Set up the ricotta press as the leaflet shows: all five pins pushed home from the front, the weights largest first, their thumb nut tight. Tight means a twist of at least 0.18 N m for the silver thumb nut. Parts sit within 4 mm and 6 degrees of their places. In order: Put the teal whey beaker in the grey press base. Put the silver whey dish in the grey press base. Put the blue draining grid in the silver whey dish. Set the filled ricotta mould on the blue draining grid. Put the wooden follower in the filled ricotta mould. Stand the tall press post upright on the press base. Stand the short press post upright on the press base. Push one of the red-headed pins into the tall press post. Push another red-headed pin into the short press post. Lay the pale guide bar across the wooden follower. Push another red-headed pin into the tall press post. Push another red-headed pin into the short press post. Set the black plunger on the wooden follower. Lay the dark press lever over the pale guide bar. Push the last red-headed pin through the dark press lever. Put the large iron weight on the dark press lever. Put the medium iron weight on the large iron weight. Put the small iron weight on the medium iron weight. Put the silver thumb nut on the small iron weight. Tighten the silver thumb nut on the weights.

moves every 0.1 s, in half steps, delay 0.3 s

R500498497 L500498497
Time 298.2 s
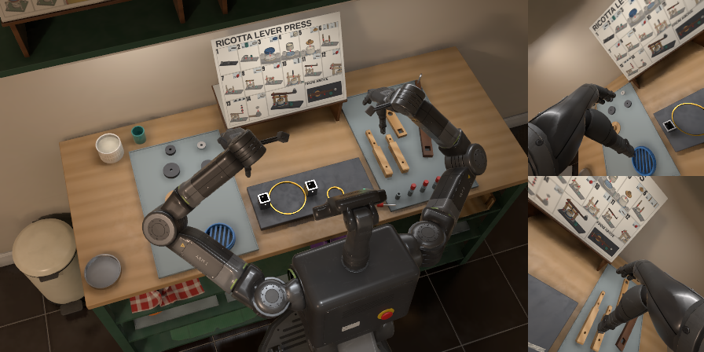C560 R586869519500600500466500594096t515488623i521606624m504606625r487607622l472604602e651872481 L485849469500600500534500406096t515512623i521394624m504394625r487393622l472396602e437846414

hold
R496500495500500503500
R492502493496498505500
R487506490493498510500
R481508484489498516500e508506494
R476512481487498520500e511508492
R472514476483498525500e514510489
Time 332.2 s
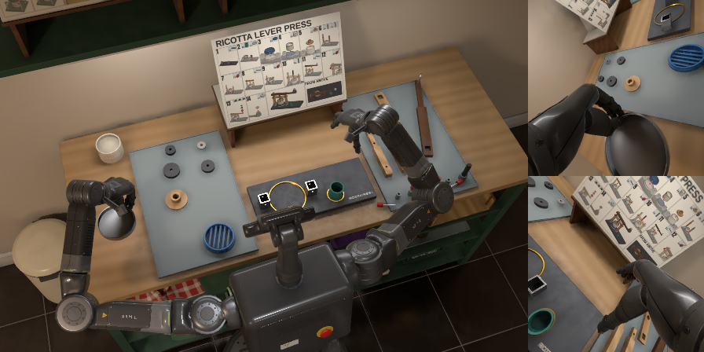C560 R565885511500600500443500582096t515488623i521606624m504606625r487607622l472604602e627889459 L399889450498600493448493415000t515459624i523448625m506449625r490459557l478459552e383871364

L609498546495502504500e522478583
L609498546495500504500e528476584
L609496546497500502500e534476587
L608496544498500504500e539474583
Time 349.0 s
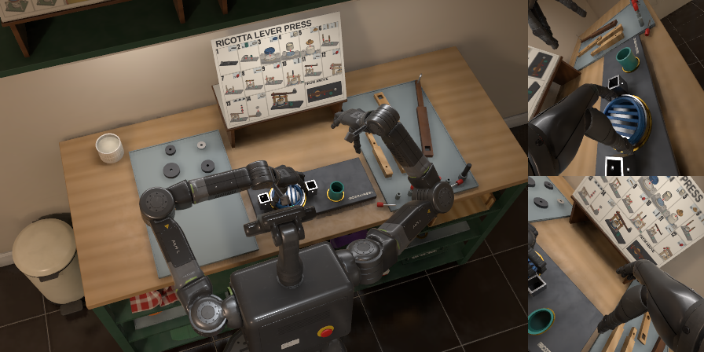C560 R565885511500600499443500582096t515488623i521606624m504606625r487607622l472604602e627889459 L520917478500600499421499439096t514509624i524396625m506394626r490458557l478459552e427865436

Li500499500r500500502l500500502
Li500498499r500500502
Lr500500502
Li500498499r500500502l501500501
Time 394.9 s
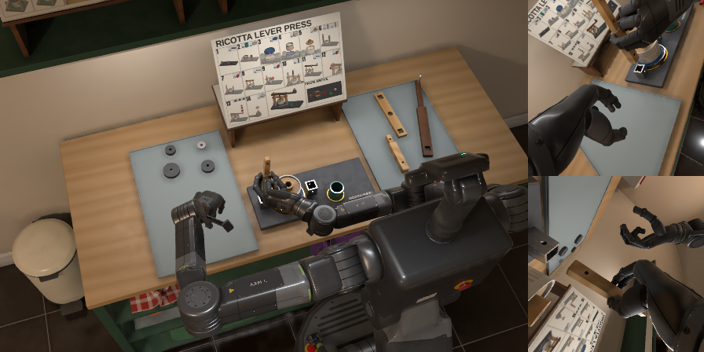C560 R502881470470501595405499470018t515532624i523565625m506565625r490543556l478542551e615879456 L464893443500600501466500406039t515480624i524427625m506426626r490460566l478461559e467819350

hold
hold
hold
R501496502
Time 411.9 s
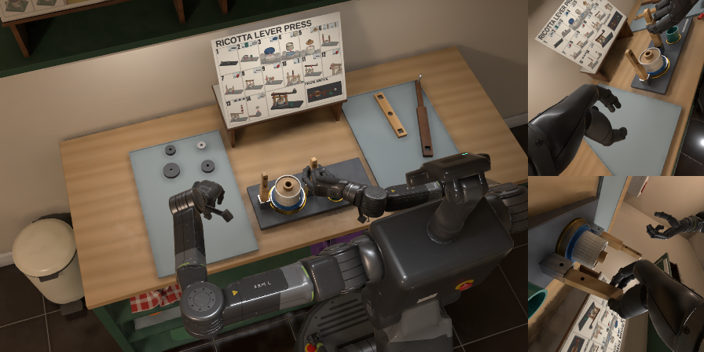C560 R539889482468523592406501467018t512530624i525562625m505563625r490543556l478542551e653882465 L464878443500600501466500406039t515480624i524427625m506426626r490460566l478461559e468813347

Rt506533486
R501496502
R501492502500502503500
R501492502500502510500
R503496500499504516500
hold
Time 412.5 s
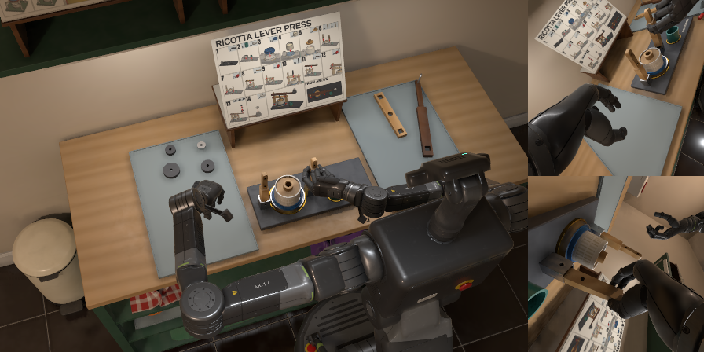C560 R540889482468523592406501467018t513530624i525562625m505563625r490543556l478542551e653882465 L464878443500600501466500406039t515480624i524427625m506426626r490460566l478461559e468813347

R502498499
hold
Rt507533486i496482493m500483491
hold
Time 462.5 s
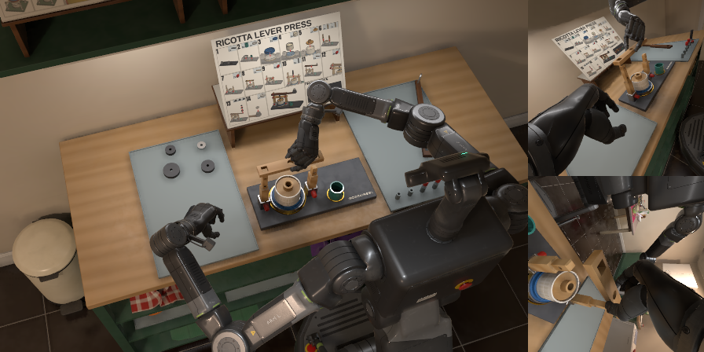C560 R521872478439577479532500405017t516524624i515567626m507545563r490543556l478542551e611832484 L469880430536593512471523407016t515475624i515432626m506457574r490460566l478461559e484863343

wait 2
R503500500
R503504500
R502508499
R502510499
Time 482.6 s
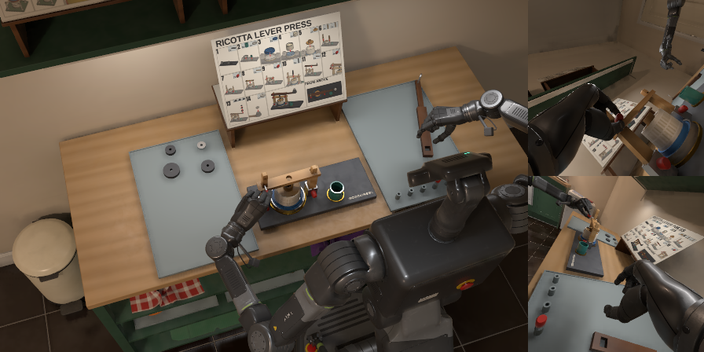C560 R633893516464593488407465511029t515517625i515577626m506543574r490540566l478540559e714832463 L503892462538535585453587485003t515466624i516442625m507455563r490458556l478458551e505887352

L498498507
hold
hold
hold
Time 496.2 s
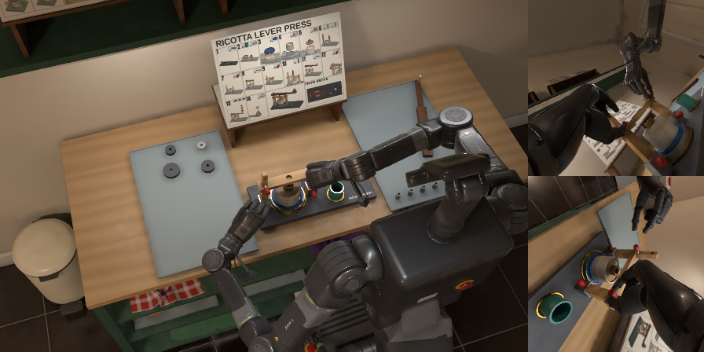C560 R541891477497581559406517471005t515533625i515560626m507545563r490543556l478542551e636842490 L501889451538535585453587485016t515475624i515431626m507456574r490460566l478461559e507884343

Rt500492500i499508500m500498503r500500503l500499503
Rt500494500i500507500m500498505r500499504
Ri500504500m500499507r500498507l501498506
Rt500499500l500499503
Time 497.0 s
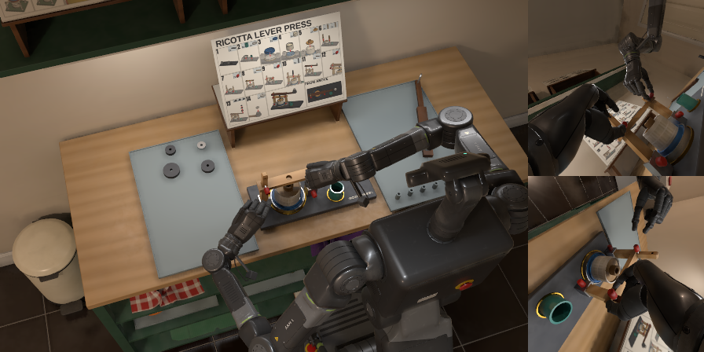C560 R541891477497581559406517471015t515525624i515568625m507543570r490541563l478540556e636842490 L501889451538535585453587485016t515475624i515431626m507456574r490460566l478461559e507884343

R504494495m500500502r500499501l501500501
R505488484r500499501
R509480468m500501502
R513474453l500499501e482490499
R513474450e479488498
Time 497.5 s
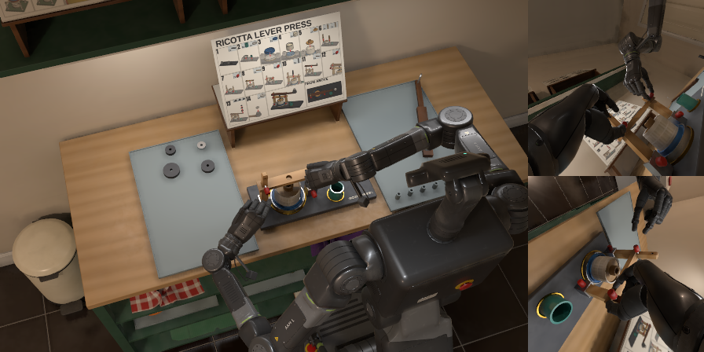C560 R542890476497581559406517471016t515525624i515568625m507543573r490541565l479540559e636842490 L501889451538535585453587485016t515475624i515431626m507456574r490460566l478461559e507884343

R511478457
R508486474
hold
R502496499
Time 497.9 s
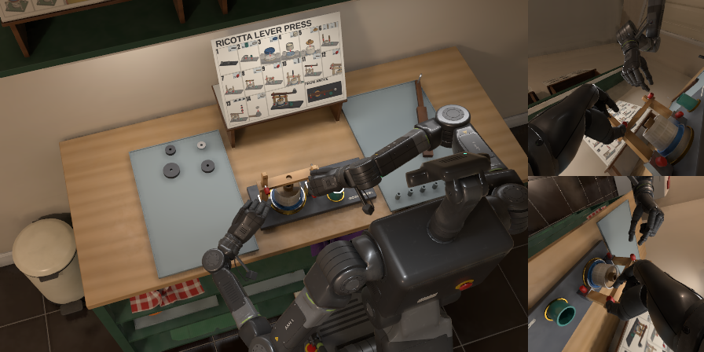C560 R543886467497581559406517471016t515525624i515568625m507544575r490540566l479539560e633841490 L501889451538535585453587485016t515475624i515431626m507456574r490460566l478461559e507884343

R501498502
hold
hold
Rt500496502i500506502m499500504
Rt499485503i500517503m499502520
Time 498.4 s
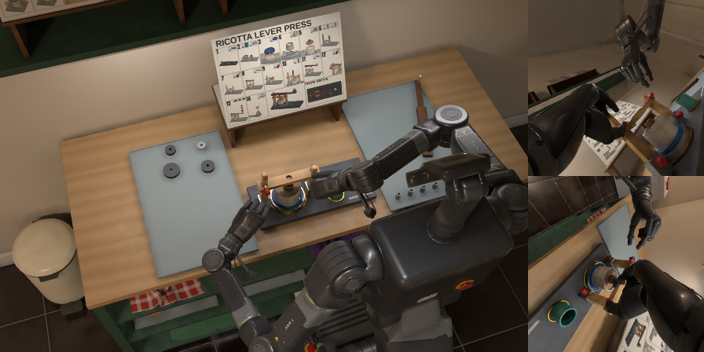C560 R544884465497581559406517471016t515525624i515568625m507544575r490540566l479539560e632840490 L501889451538535585453587485016t515475624i515431626m507456574r490460566l478461559e507884343

Rt500473501i503525501m497528544
Rt500470497i507525498m499552544
Rt500478496i506520496m500556525
Rt500488497i505512497m503533505
Rm502516500
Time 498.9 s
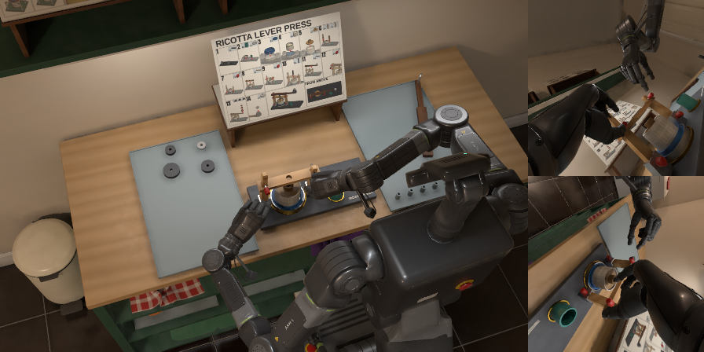C560 R544885465497581559406517471054t515504627i517590628m504557611r490540566l479539560e632840490 L501889451538535585453587485016t515475624i515431626m507456574r490460566l478461559e507884343

Rm501506500
hold
R504498502t500503501i500493501m500497500
R516498505497502500500t500508502i500488502m500491500
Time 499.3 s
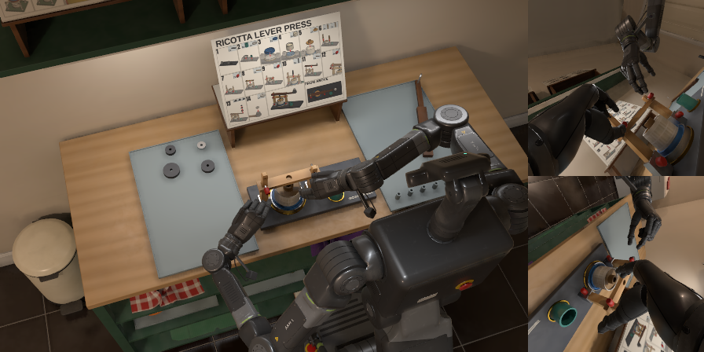C560 R544885465497581559406517471096t515488623i523606624m506605625r490540566l479539560e632840490 L501889451538535585453587485016t515475624i515431626m507456574r490460566l478461559e507884343

R534500509496506501500t500511501i500485501m500488500
R563502518492510503500t500512501i500488500m500488500
R588504524488512504500t500510500i500490500m500488500
R603504531485516504500t500510500i500489500m500488500
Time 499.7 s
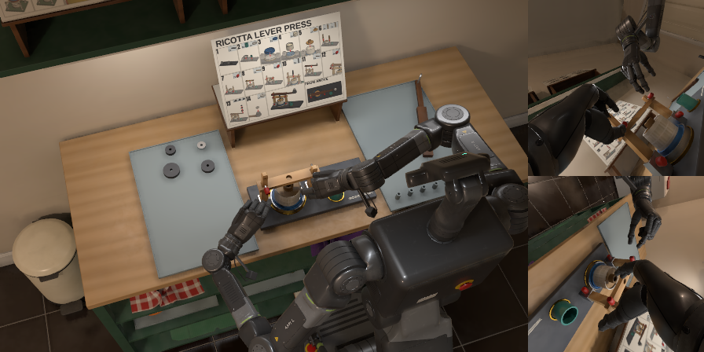C560 R545884465497581559406517471095t515491624i523599625m506602625r490540566l479539560e633840490 L501889451538535585453587485016t515475624i515431626m507456574r490460566l478461559e507884343

R608504532484518505500t500510500i500489500m500488500
R610504530484518505500t500510500i500489500m500488500e632492487
R610504530484516505500t500509500i500495500m500489500e637484476
R609504533485516504500t500509500i500495500m500495500e638478465
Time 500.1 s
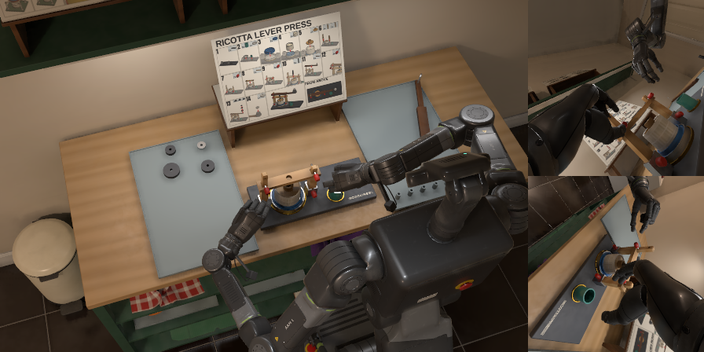C560 R563885471500586551403513480061t515507625i523581626m506584625r490540566l479539560e650842492 L502889451538535585453587485016t515475624i515431626m507456574r490460566l478461559e507884343

R611504535485518504500t500499500e640476451
R609504533484518505500t501505499i500494499m500495499r500500499l500500499e632470437
R611506532484518505500t500502500i500499500m500498500r499500500l501500500e627462426
R611506532484518505500t500506500r500500501
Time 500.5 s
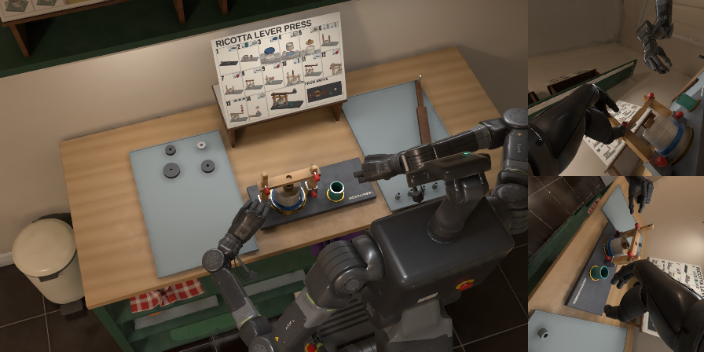C560 R585887476503591541401508490040t515518625i523572626m506573625r490540566l479539560e678840487 L501889451538535585453587485016t515475624i515431626m507456574r490460566l478461559e507884343

R611506532484518505500t500509498i500497499m500497499r500500499l500500499
R611504535484518505500t500502500i500501500m500501500r500501500l500501500
R609504533484518505500l500500501
R608506534485518504500r500500501l500500501
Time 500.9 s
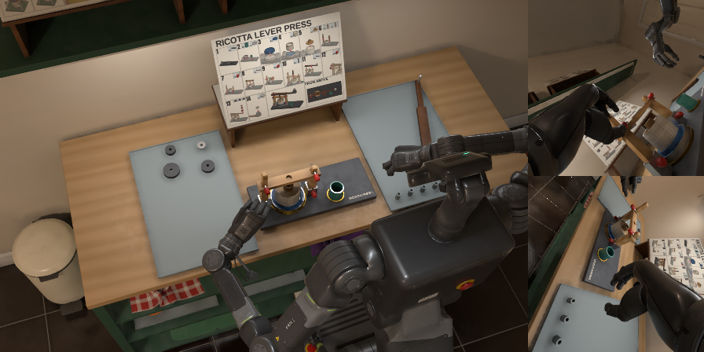C560 R605888482504595532400504500035t515520625i523570626m506570625r490540566l479539559e704833473 L502889451538535585453587485016t515475624i515431626m507456574r490460566l478461559e507884343

R608506534485516504500
R609506536484516505500
R608504534484518505500
R609506533484518505500
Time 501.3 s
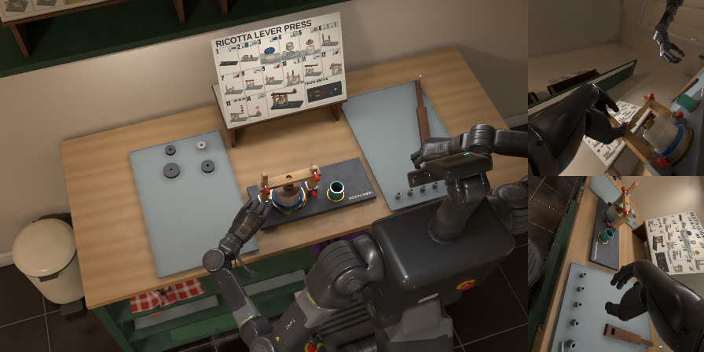C560 R627889488504598521401501512033t515523625i523571625m506571625r490541566l479539560e721824454 L502889451538535585453587485016t515475624i515431626m507456574r490460566l478461559e507884343

R607508533485516504500
R599514529485514504500
R586520526487514502500e507502480
R562532519491510502500e501508494
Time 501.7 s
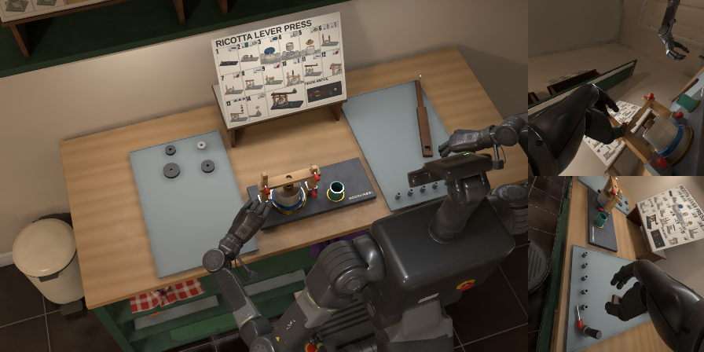C560 R652891495502600508403499526034t515522625i523571626m506571625r490540566l478539560e728817439 L502889451538535585453587485016t515475624i515431626m507456574r490460566l478461559e507884343

R538540514494506502500
R515536506
R504524505
R498512501
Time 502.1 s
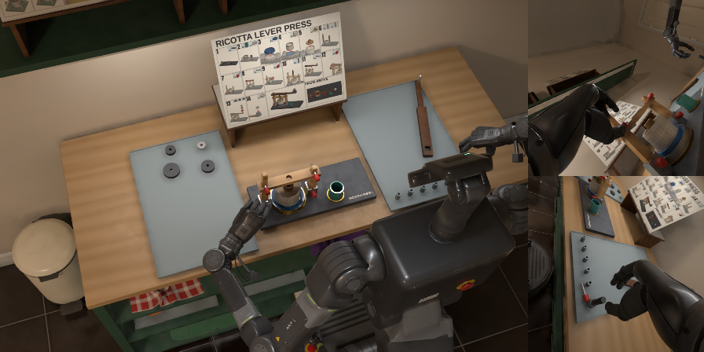C560 R668896499500600501406500534034t515522625i523571626m506571625r490540566l478539560e729816434 L502889451538535585453587485016t515475624i515431626m507456574r490460566l478461559e507884343

hold
hold
hold
hold
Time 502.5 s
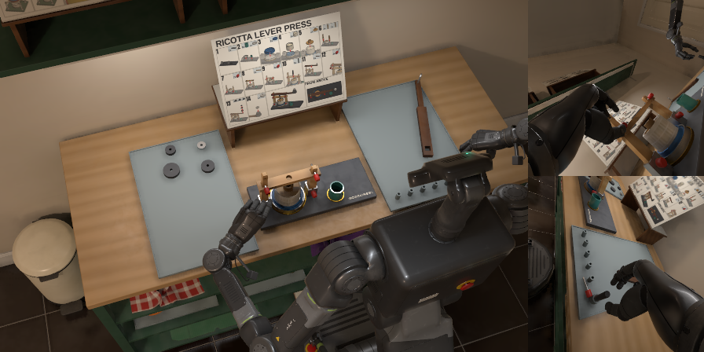C560 R669900500500600500406500534034t515522625i523571626m506571625r490540566l478539560e729817436 L502889451538535585453587485016t515475624i515431626m507456574r490460566l478461559e507884343

hold
R497498502
R495498504
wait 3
R497508502
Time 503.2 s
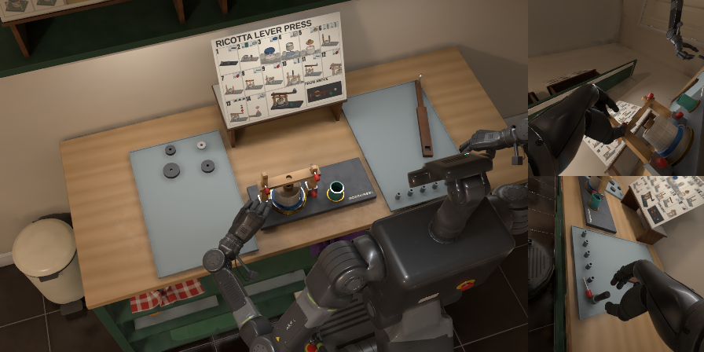C560 R669900500500600500406500534034t515522625i523571626m506571625r490540566l478539560e729817436 L502889451538535585453587485016t515475624i515431626m507456574r490460566l478461559e507884343

R496518501
R496530501
R497532502
R497528502
R498520501502500499500
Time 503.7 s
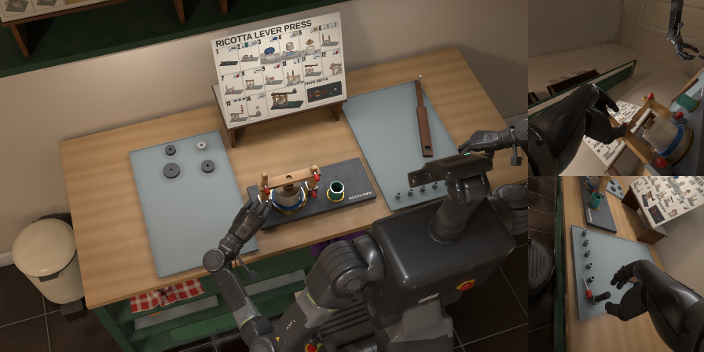C560 R668902500500600500406500534034t515522625i523571626m506571625r490540566l478539560e728817438 L502889451538535585453587485016t515475624i515431626m507456574r490460566l478461559e507884343

hold
hold
hold
Rt500504500i500497500m500497500
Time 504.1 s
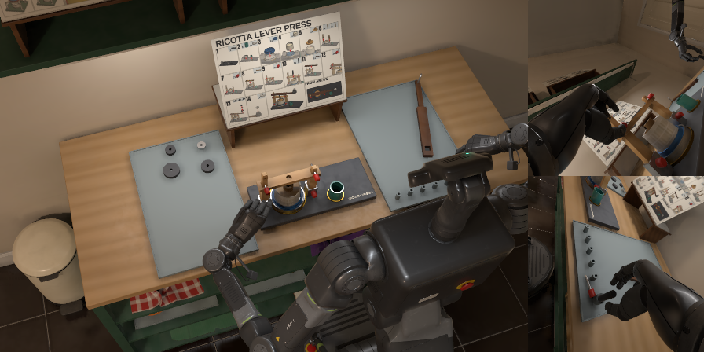C560 R668907500500600500406500534034t515522625i523571626m506571625r490540566l478539560e727819440 L502889451538535585453587485016t515475624i515431626m507456574r490460566l478461559e507884343

Rt500506500i500495500m500495500
Rt500506500i500495500m500495500
Rt500505500i500494500m500495500
R498500501t500505500i500494500m500495500
Rt500505500i500494500m500495500
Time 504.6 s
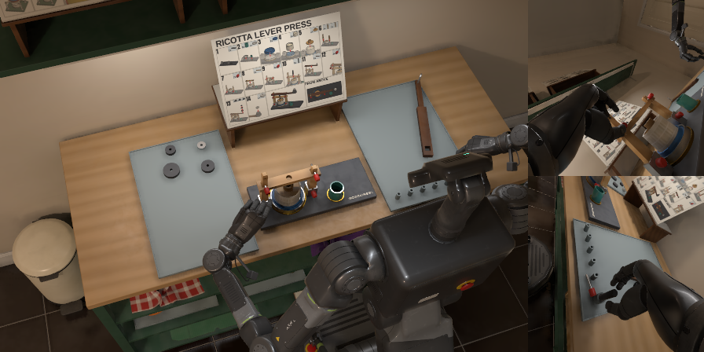C560 R668908500500600500406500534030t515524625i523569626m506569625r490540566l478539560e727819440 L502889451538535585453587485016t515475624i515431626m507456574r490460566l478461559e507884343

Rt500505500i500494500m500495500
Rt500505500i500494500m500495500
Rt500500499i500499500m500495500
Rt500500499i500500499m500495500
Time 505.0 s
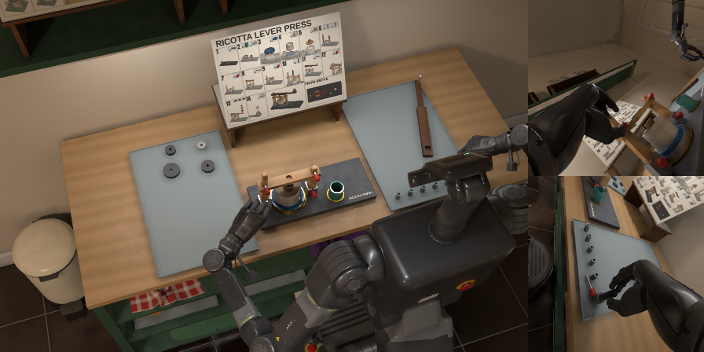C560 R668908500500600501406500534014t515532625i523561626m506562625r490540566l478539560e727819440 L502889451538535585453587485016t515475624i515431626m507456574r490460566l478461559e507884343

Rt500508498i499495499m500498499r500500499
Rt501516495i499491497m500496497r500500497l501500498
R498498501t501518495m500496497
R498490501i498491497m500494497r500500497l501500497
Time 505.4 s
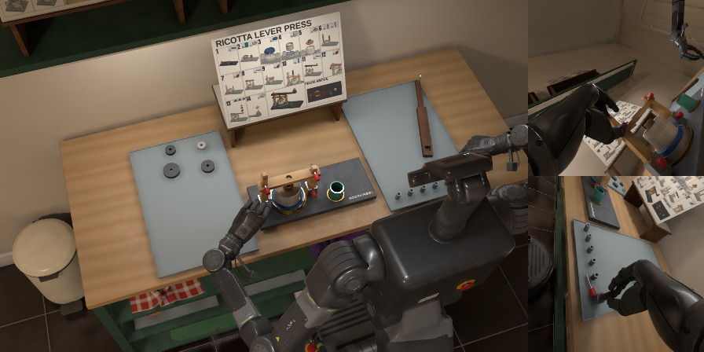C560 R668908500500600500406500534011t515532625i524559626m506557626r490540566l478539560e727819440 L502889451538535585453587485016t515475624i515431626m507456574r490460566l478461559e507884343

R497478502t502516495r500500497
R497458502m499493497r500500497l501500497
R497442502r500500497
R496432501499500498500i498490496r500500497l500500498
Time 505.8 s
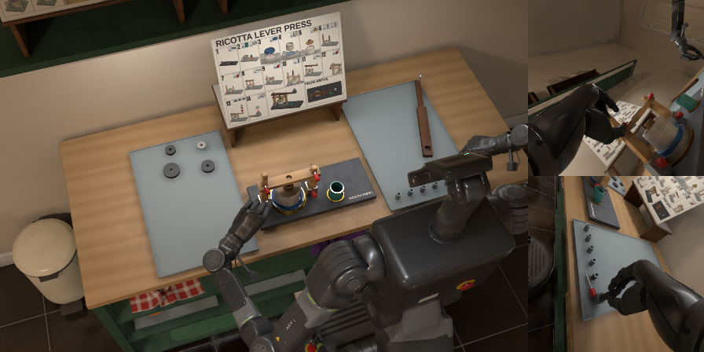C560 R668908500500600500406500534007t515535624i524557626m507558625r490540563l479539558e727819440 L502889451538535585453587485016t515475624i515431626m507456574r490460566l478461559e507884343

R490428500t503516494r500501497l500500498
R477422499496500498500t503517494m500493496l500500498
R463420497494500495500i498490496r500501498l500501498
R442422496490498493500i498489496
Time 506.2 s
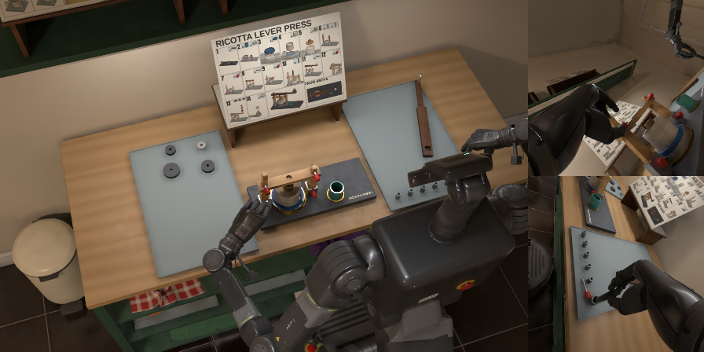C560 R668898500500600500406500534007t515535624i524557626m506557625r490540560l479539554e729816436 L502889451538535585453587485016t515475624i515431626m507456574r490460566l478461559e507884343

R423426497488498491500t502518494m500492497r499501499l500501499
R410434497488498491500l500501499
R403440497490500490500i497489496r500501499l500501499
R393448497492502489500
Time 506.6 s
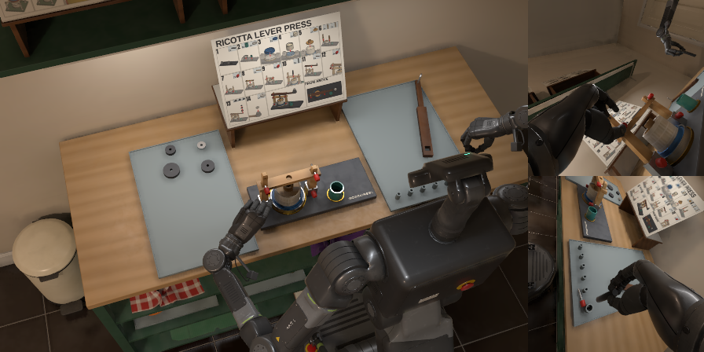C560 R663884499503600498406503534007t515535624i524557626m506557625r490541557l479540552e729816436 L502889451538535585453587485016t515475624i515431626m507456574r490460566l478461559e507884343

R391460501493502490500t503519493i497488496m499491496r500502499
R386474505496504491500t503520493l500501500e432512606
R385484506496506491500i497488495m499491495
R385490506498506491500
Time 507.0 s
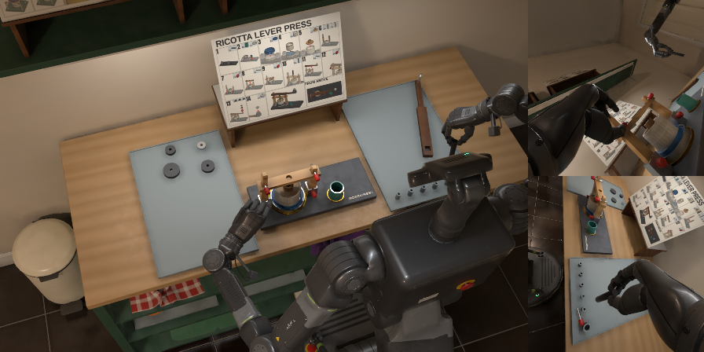C560 R643870498511599490407513533007t515535624i525557626m507558625r490542556l478541551e723820451 L502889451538535585453587485016t515475624i515431626m507456574r490460566l478461559e507884343

R382496503500508493500
R384498499504508495500
R386498495505508496500e401498568
R386498487506510498500e400494560
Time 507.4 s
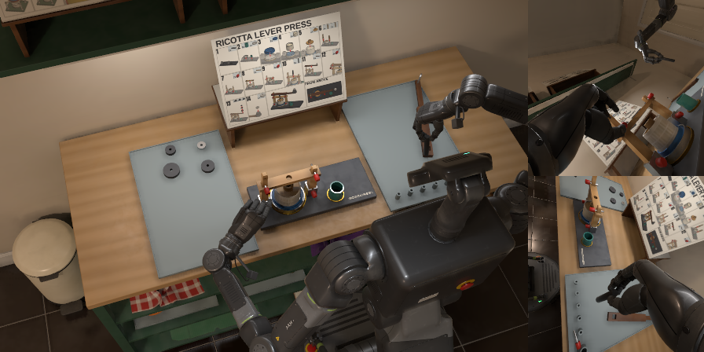C560 R620866498517598487409520535006t515535624i524557626m506557625r490543556l478542551e707822472 L502889451538535585453587485016t515475624i515431626m507456574r490460566l478461559e507884343

R386498485504510499500e397494552
R387500479506510501500
R391498477507512502500
R390496472508512504500
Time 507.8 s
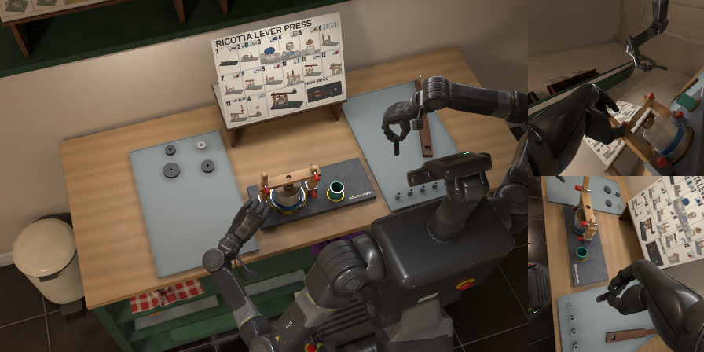C560 R597865497519597488412523541006t515535624i524557626m506557625r490543556l478542551e687822486 L502889451538535585453587485016t515475624i515431626m507456574r490460566l478461559e507884343

R391494471508512504500
R391494471508512507500
R394492472506512508500e392492503
R394490472507512510500e395488496
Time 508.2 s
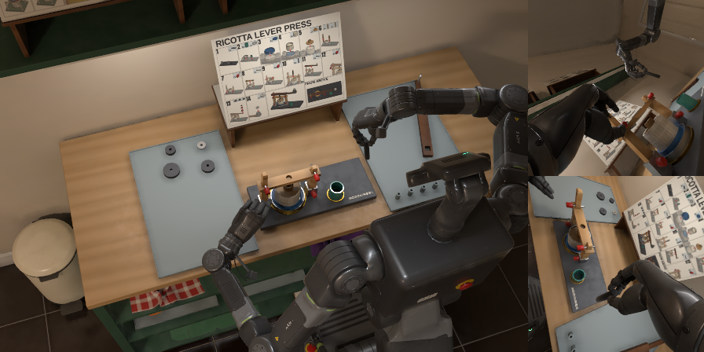C560 R574865493518598490415520549006t515535624i524557626m506557625r490543556l478542551e664822494 L501889451538535585453587485016t515475624i515431626m507456574r490460566l478461559e507884343

R393486470508512511500e398488491
R395488469507512512500e401494484 Le493498498
R397488469507512512500
R404492472507512512500
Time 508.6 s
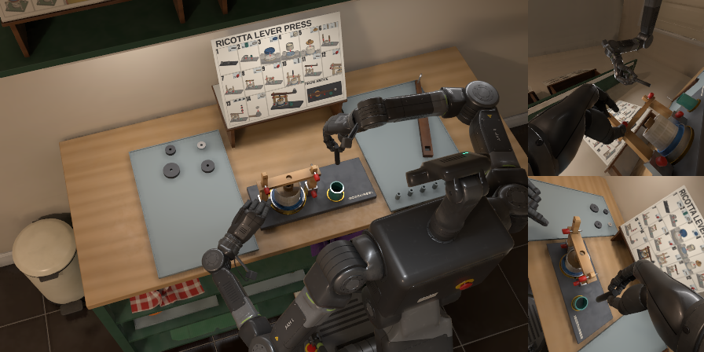C560 R551864487513599494419514557006t515535624i524557626m506557625r490543556l478542551e642820495 L501889451538535585453587485016t515475624i515431626m507456574r490460566l478461559e507884343

R417504475506510511500
R438520481504508509500
R462532489503504508500t504520493i497487495
R485532496
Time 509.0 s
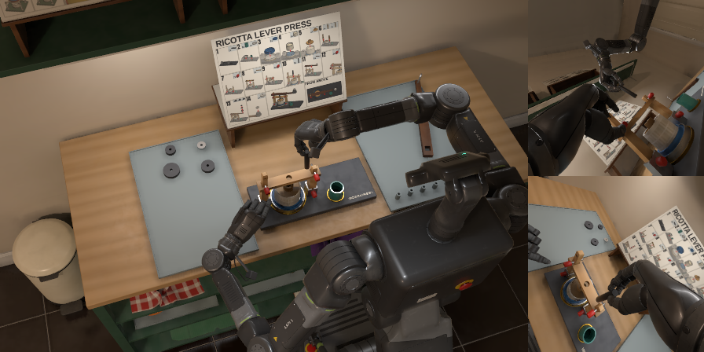C560 R532862481506600497423506563006t515535624i524557626m506557625r490543556l478542551e622820490 L501889451538535585453587485016t515475624i515431626m507456574r490460566l478461559e506883343

R497522500
R502512499
Rm500492497
hold
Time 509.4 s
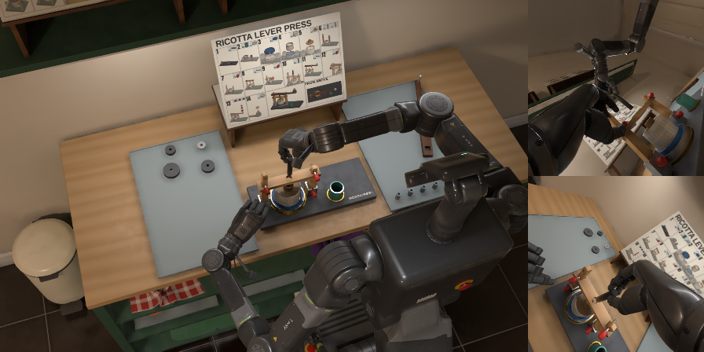C560 R520868478501600499426501567006t515535625i525557626m506557625r490543556l478542551e614823487 L501889451538535585453587485016t515475624i515431626m507456574r490460566l478461559e506883343

hold
hold
hold
R506498501
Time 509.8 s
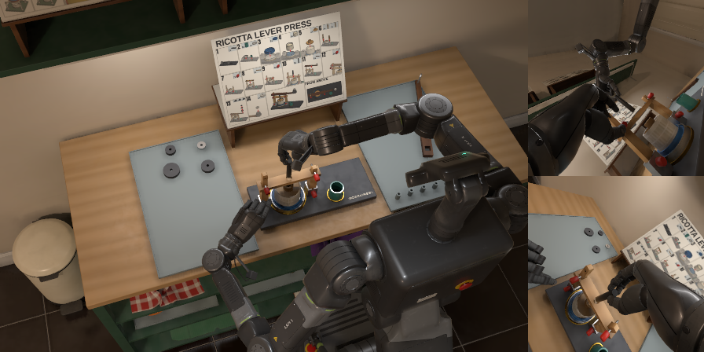C560 R520869478500600499426500567007t516535625i525557626m507557625r490543556l478542551e614824487 L501889451538535585453587485016t515475624i515431626m507456574r490460566l478461559e506883343

R507498500
hold
hold
hold
hold
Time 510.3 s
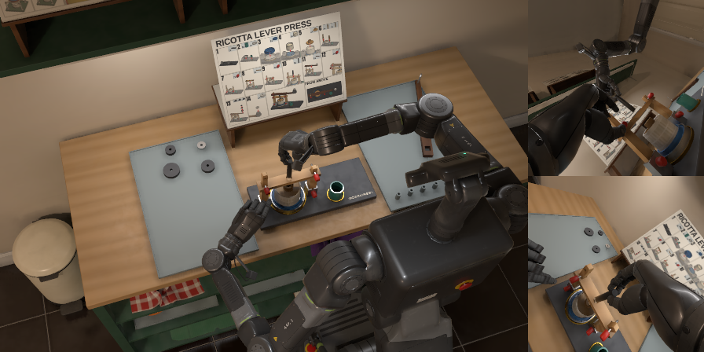C560 R520869478500600499426500567007t516535625i525557626m507557625r490543556l478542551e615824487 L501889451538535585453587485016t515475624i515431626m507456574r490460566l478461559e506883343

R503502500
R503504500503502500500
R503508500
R503510500503500500500
R501510502i496486494m499492496e500498500
R503510500
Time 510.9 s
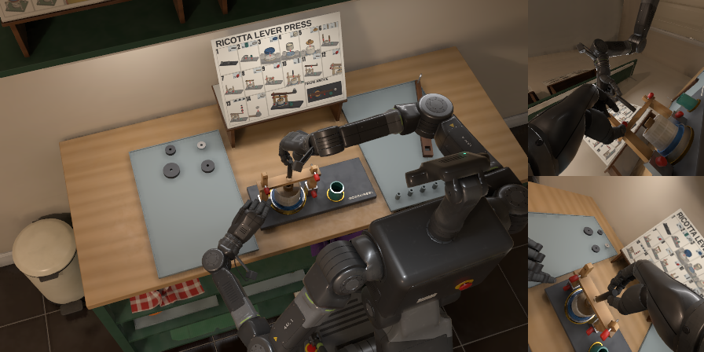C560 R521870478500600500426500567007t516535625i525557626m507557625r490543556l478542551e615825487 L501889451538535585453587485016t515475624i515431626m507456574r490460566l478461559e506883343

R503508500
R502510499
R502510499
R502510499
